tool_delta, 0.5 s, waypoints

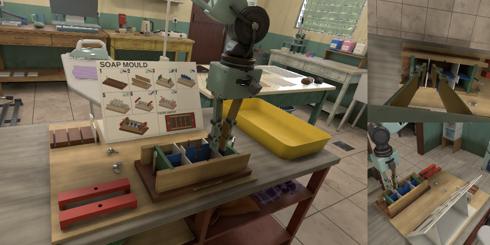R 156 355 599, 0 100 0, -88 0 -47, 18. Camera 484, 6 45 89, 99 -13 0

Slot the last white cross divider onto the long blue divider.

R461583441500494500500
